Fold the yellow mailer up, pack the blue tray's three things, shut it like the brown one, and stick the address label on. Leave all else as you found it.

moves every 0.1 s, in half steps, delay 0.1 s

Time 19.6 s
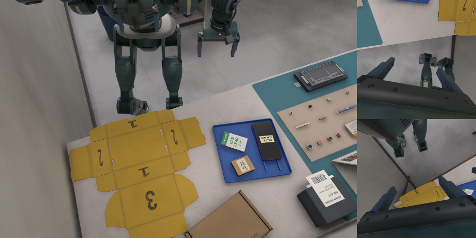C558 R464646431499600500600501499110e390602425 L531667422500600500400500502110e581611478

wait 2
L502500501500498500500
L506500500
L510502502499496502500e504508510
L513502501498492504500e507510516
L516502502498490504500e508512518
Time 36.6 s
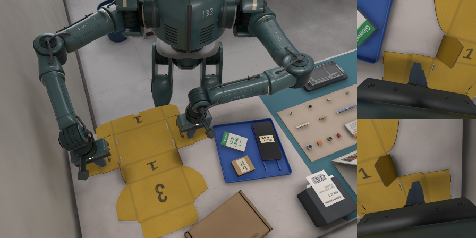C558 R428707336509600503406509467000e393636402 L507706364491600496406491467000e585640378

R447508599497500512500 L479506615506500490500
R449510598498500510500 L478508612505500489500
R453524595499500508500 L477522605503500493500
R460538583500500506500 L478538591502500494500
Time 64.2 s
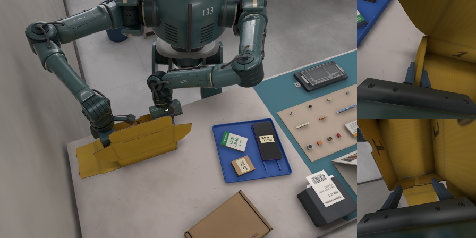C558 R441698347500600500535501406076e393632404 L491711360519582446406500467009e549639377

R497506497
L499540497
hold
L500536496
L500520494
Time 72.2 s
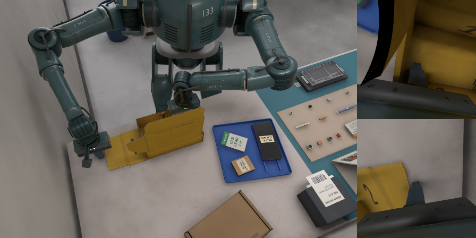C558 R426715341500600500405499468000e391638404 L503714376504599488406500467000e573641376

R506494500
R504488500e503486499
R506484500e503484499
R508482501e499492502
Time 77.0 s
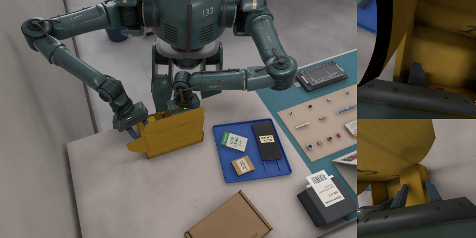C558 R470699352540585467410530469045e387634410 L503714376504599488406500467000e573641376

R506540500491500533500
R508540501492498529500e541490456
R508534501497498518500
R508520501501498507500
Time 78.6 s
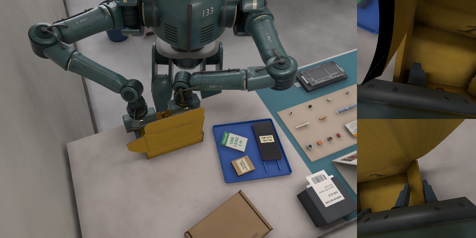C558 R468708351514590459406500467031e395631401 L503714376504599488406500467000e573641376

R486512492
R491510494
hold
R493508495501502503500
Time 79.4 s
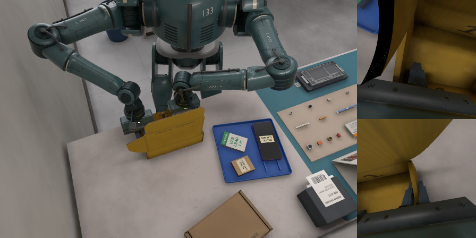C558 R466709350515590458406500467011e394632402 L503714376504599488406500467000e573641376

R497508497
R497520497
R497532497
R495546496
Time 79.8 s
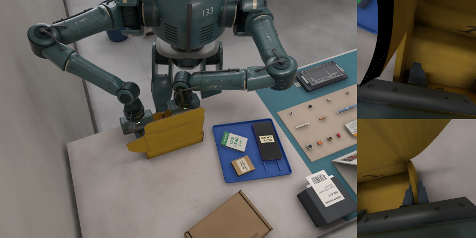C558 R466709350515589458406500467009e394633402 L503714376504599488406500467000e573641376

R494556498
R494552498
hold
hold
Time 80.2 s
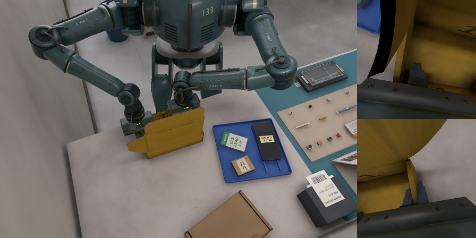C558 R466712350515589457406500466009e394634401 L503714376504599488406500467000e573641376

hold
hold
R494542498
R494544498e508512490
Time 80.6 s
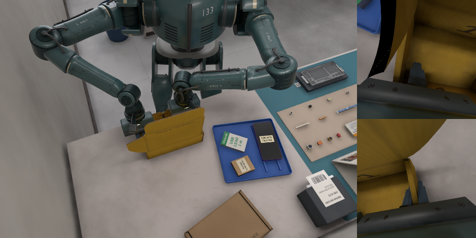C558 R466712350515590458406500467009e394634401 L503714376504599488406500467000e573641376

R494546498e508514490
R493548497
hold
hold
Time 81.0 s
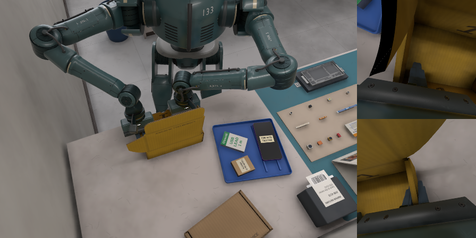C558 R466713350515590458406500467009e395634401 L503714376504599488406499467000e573641376

R500524496500500500500
R504502495500498500519
R505492493
R505480493496500498500
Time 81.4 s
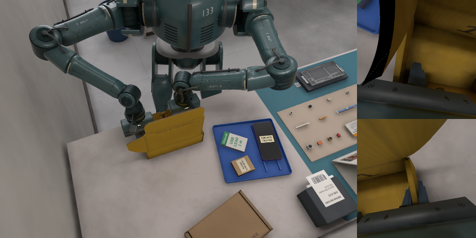C558 R466712350515591460406500466019e395633400 L503714376504599488406500467000e573641376

R500464496
R499444497499500497500
R494424504503500486500e473468539
R487416506510500476472
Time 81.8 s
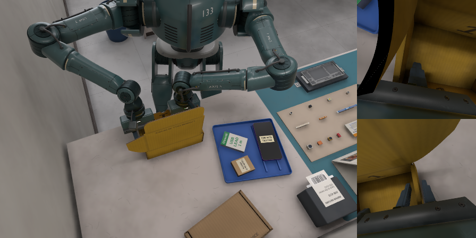C558 R467705350515590459406500466028e394631402 L503714376504599489406500467000e573641376

R468438478517500470500
R451468446520498467500
R441486428522498466500
R444488425522496468500
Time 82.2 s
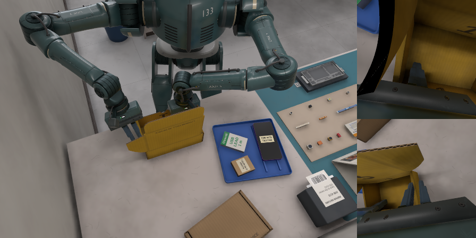C558 R461691346533589468408522467010e387629412 L503714376504599488406500467000e573641376

R470486419523494470500
R505486418523494470500
R535488445522494468500
R546492482517496468500
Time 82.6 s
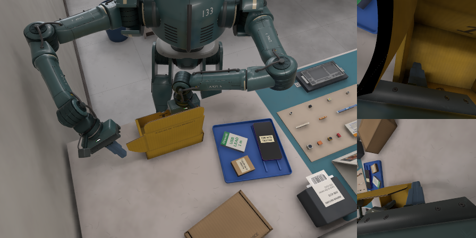C558 R455687329553583483417547470000e391635405 L503714376504599489406500467000e573641376

R527496518510500480500
R502500542
R493502555
R501504561
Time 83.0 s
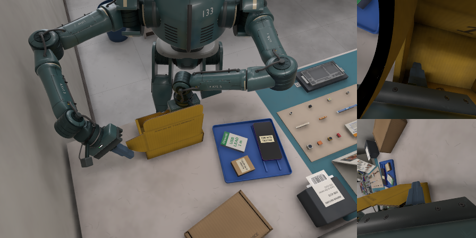C558 R461686332565575491426561473000e391638404 L503714376504599489406500467000e573641376

R525504560
R547504554499500497500e488488519
R567510547493504497500e493488512
R575514533487510495500
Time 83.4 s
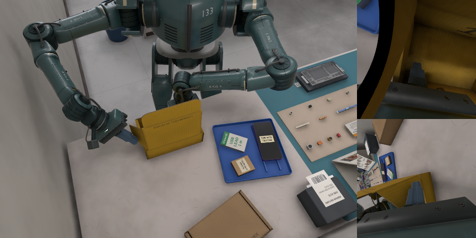C558 R465686344565575490426561473000e386637411 L503714376504599489406500467000e573641376

R570512492485514494500
R564508455486512492500
R541506452491508494500
R518504471
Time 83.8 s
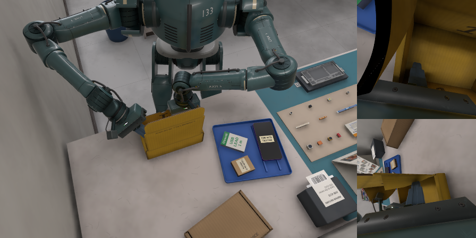C558 R479687344567571477426561473000e388636408 L503714376504599488406500467000e573641376

R503502486498502499500
hold
hold
R499504493
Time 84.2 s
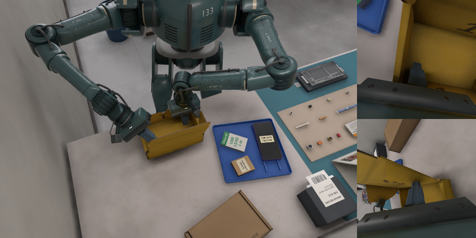C558 R481687342567570474426562473000e390636406 L503714376504599488406500467000e573641376

R496504498
R481504536501498503500
R460504572503498508500 L500526500
R438500578505496519500 L500490500
R424498560509494532500 L500444500
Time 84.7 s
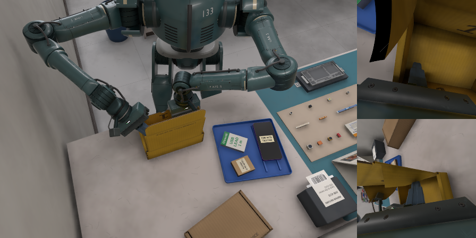C558 R477687349566571475425560473000e386635412 L503714376504599489406500467000e573641376

R412494531512490544500e492468525 L499402497e511444505
R403490506516490552500e509458499 L506392502499498502500e516436509
R398488491518490557500 L531416519504498502500
R396488490519488560500 L560446539507500503500
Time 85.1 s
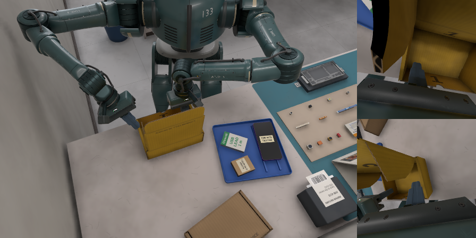C558 R460686357544588485412539472000e383630418 L503697377504599489406500467000e575632377

R394486489517488559500 L580468552511500505500
R401484490517490554540 L590480554511500505540
R436490493511494537500 L597488537512502503540
R475496498 L602492514510506502540
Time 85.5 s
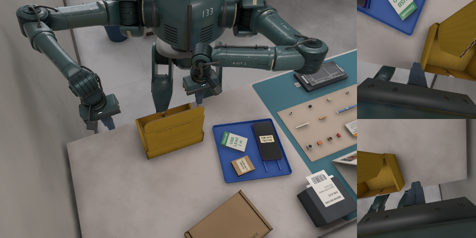C558 R439683355507600498406506468004e387623414 L519689386501600495406499467001e593629382

L601494480506508500540
R498500499 L597498453504510500540
L589502435503512499540e566510555
Re502494501 L587504430501512498540
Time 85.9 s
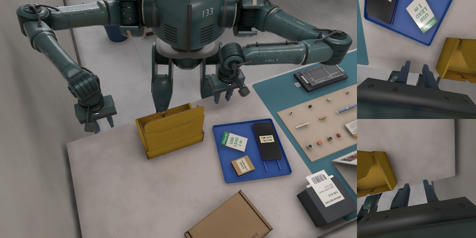C558 R436683355500600500406500467040e388622413 L539687383499600500404499472037e614633394

L585502429499512497540
L587502430499512497532
L586502431500512500500
L584502431500514500500
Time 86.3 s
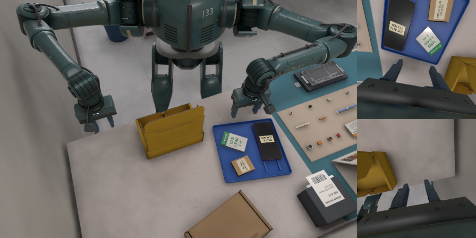C558 R436682354500600500406500467040e388621413 L557687368500600500402500480073e623635403

L584502431498514499500
L581510434499512497500
L562536448499508497500
L540562466501506498500
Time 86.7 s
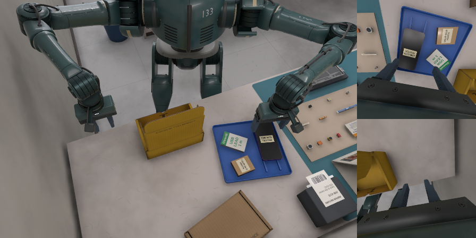C558 R436683354500600500406500467040e389621413 L576689352500600500400500490087e627638407

L519552484
L507526494
hold
L500502500
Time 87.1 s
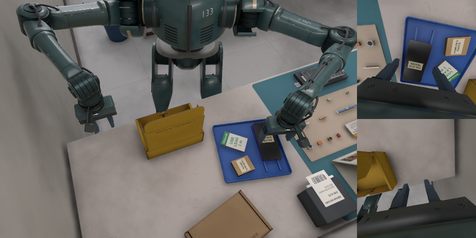C558 R436683354500600500406500467040e389621413 L580697349500600501400500492087e627641407

hold
hold
L495532502500500500497
L491562505e499516497
L493566506e497512497
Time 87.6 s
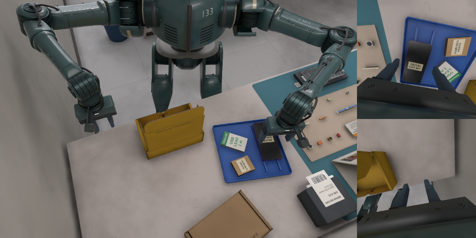C558 R436683354500600500406500467040e389621413 L580699349500600500400500492084e627642407

L497546503e501510498
L497526501
L496512498
L492502499
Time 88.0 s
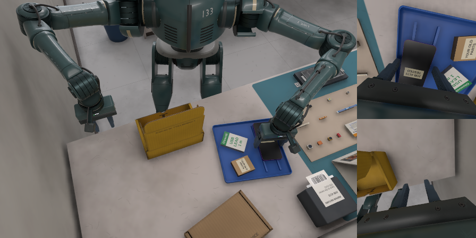C558 R436683354500600500406500467040e389621413 L579710350500600501400500492084e627644406

L487500499
L489500500
hold
hold
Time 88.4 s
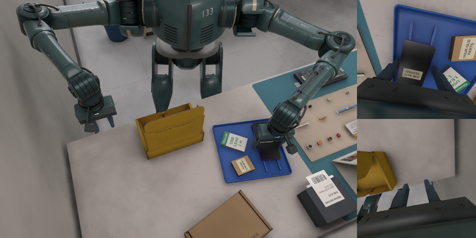C558 R436683354500600500406500467040e389621413 L577710350500600501400500492084e626645405

hold
L500506500500502500500
L502510501
L502510501500502500500
L503506499
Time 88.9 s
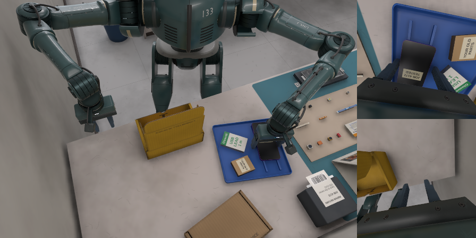C558 R436683354500600500406500467040e389621413 L577711350500600501400500493084e626645405

hold
hold
L500500500499500502483
hold
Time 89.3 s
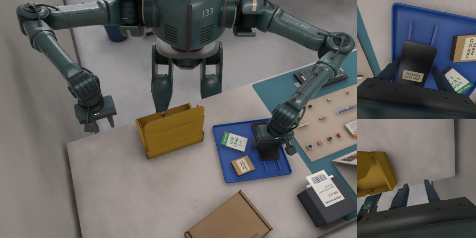C558 R436683354500600500406500467040e389621413 L577712350500600501400500493084e626645405

L500500500500500500500
hold
hold
L500500500500500500492
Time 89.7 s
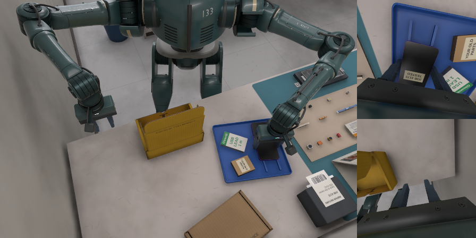C558 R436683354500600500406500467040e389621413 L577712350500600500400500494073e626645405

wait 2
L500478500
L498454499
L495422502500502500500
L490406509500508500500
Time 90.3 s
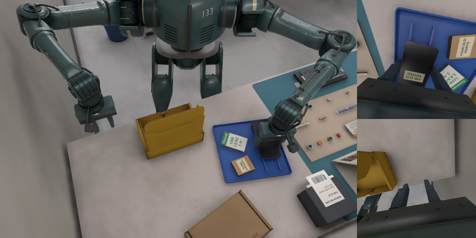C558 R436683354500600500406500467040e389621413 L577706350500600500400500494073e626644406

L472420527500524500500
L453448548500542500500e499476502
L441474560500552500500
L438486563502556501500
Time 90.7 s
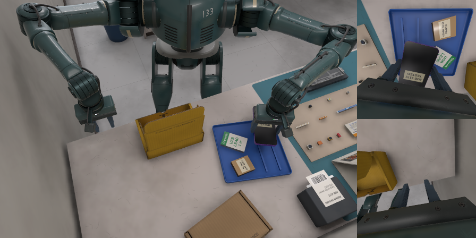C558 R436683354500600500406500467040e389622413 L570692357500600499401500515073e626639406

L436492562502556501500
L436494562502556501500
L435494564500556500500
L435494564500558500500
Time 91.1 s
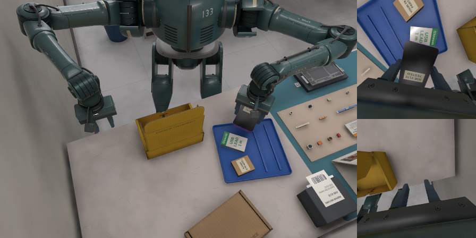C558 R436683354500600500406500467040e389622413 L555690372500600500418500558073e624637403

L433492564502556501500e470484468
L429492562502556501500
L419492556500552500500
L408494547500548500500
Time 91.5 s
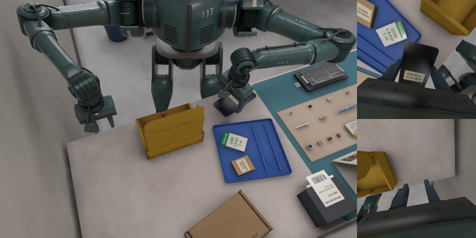C558 R436683354500600500406500467040e389622413 L543689384500600500444500583073e618635397

L397496530502538501500
L391496512502526501500
L392498495
L393498482499504502500e395488460
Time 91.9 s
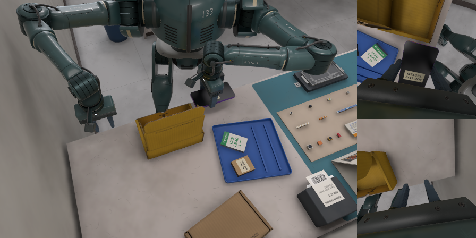C558 R436683354500600500406500467040e389622413 L521688389500600500466500594073e599633384

L393500476
L393500476
L393500476
L395500470
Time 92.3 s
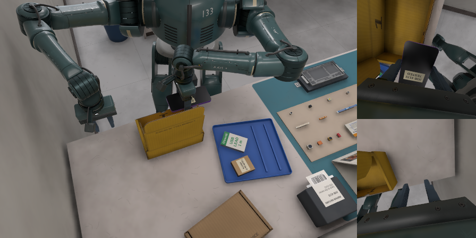C558 R436683354500600500406500467040e389621413 L499688385500600501467499594073e576632377

L409502452
L430508433
L468512414
L502516410498500499500e494508500
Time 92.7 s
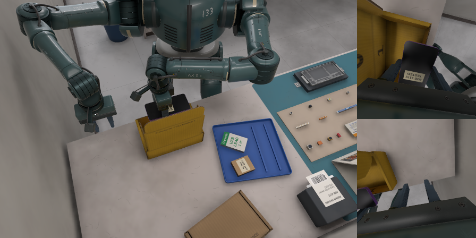C558 R436683354500600500406500467040e389621413 L481690372500600501467499594073e556635376

L516510435
R500500500 L511504468
hold
L502500494
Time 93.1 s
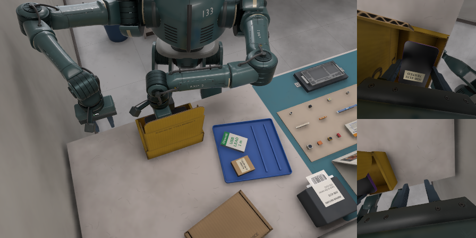C558 R436683354500600500406500467040e389621413 L482691364500600500467500595073e556635376

hold
hold
L502530501
L503562499
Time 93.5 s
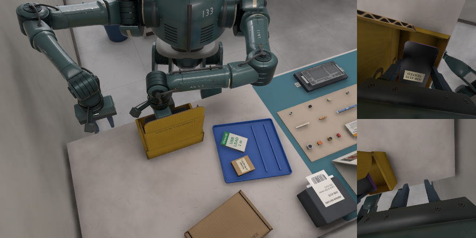C558 R436683354500600500406500467040e389621413 L482693363500600500467500594073e557637376

L503580499
L502578501
L501566503e494530500
L500550500e496520500
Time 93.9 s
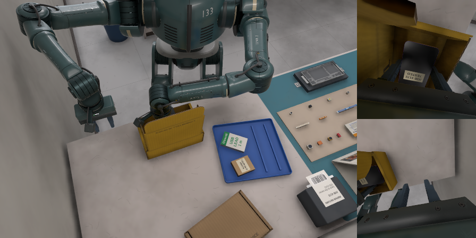C558 R436683354500600500406500467040e389621413 L483708363500600500467500594073e557644375

L500528500
L500512500500500500510
L500502500
hold
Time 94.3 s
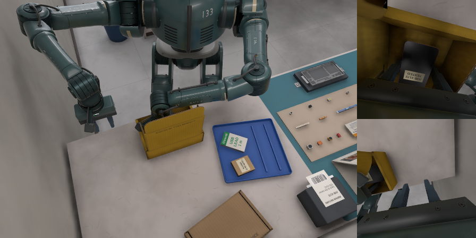C558 R436683354500600500406500467040e389622413 L483713363500600500467500594078e556647375

hold
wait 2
L500476500
L500448500
L500418500
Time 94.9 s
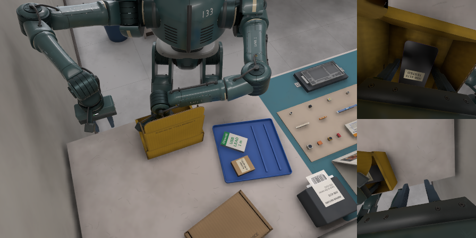C558 R436683354500600500406500467040e389622413 L483710363500600500467500594083e556644375

L498404506500500500487
L491414529e498450504
L487438557e494458504
L497464581e501474503
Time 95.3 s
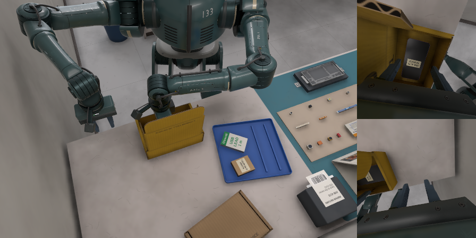C558 R436683354500600500406500467040e389622413 L482694365500600500467500594074e557637376

L517482587e523482501
L554492569
L587496546502500501500
L606498532
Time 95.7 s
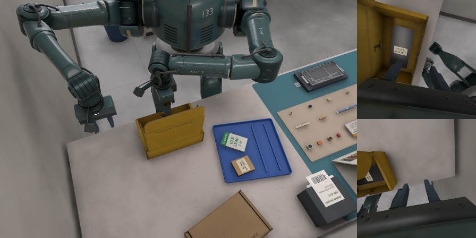C558 R436683354500600500406500467040e389622413 L486689382500600499467501594070e561632376

L606498530
L606498530
L607498528e603500529
L608500522501504498500e608500537
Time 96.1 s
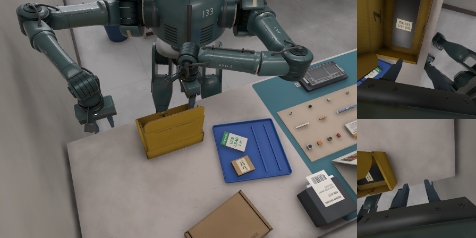C558 R436683354500600500406500467040e388621413 L511688389499600500467500594070e588633380

L608500511501508498500e612504548
L601502485503520499500e601510554
L591504457503530499500
L571506436501536498500
